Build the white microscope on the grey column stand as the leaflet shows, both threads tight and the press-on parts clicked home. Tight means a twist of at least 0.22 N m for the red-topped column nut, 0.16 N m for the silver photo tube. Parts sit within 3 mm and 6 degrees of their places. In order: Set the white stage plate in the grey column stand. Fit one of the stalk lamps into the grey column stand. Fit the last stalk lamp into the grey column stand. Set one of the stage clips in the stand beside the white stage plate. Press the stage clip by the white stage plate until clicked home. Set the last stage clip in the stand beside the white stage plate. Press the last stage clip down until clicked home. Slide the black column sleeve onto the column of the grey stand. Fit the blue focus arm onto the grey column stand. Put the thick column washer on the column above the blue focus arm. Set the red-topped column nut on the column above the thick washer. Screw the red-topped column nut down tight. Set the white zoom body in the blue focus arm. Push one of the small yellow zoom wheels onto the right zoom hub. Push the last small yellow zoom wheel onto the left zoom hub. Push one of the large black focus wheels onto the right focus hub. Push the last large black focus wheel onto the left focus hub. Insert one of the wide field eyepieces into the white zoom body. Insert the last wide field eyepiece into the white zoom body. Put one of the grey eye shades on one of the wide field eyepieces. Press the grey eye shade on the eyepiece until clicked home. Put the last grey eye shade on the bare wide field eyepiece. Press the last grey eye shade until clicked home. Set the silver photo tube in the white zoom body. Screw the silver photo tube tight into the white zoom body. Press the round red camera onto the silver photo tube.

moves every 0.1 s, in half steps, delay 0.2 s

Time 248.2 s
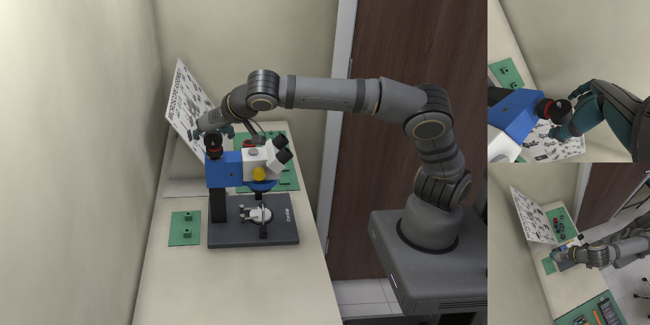C535 R485626461499589545400501497043t512501604i513577605m505536562e587597438

R498502532380500498500
R496508530381500496500
R497520524381500496500
R499526518385500496500t500503500i500498500
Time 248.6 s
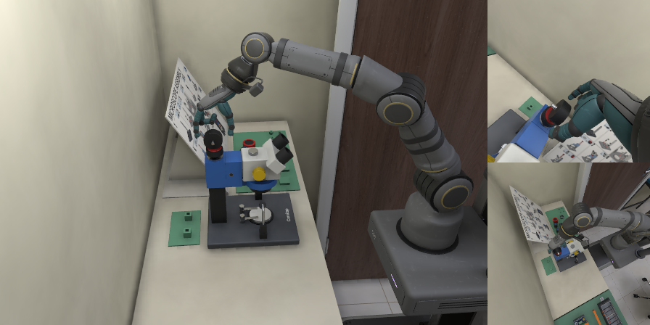C535 R484625464502594467400500496043t512501604i513577605m505536562e580601453

R500528510401500497500t500504500i500497500e478532553
R499522504423500498500t501511501i501490501m500500499e483524535
R498514500454500497500t500502500i500499500m500500501e488516518
Rt500508500i500493500m500500499
